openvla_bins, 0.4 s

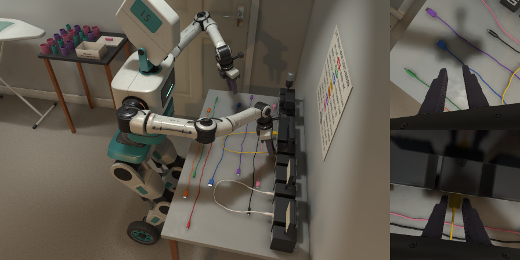R 371 104 1518, 31 74 60, -22 66 -72, 28. L 205 -215 1689, 26 60 76, 53 57 -63, 29. Base. Camera 1159, -2 -74 -68

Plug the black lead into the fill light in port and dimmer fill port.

125 116 118 128 128 128 68 137 133 128 128 119 120 58 128 128 128
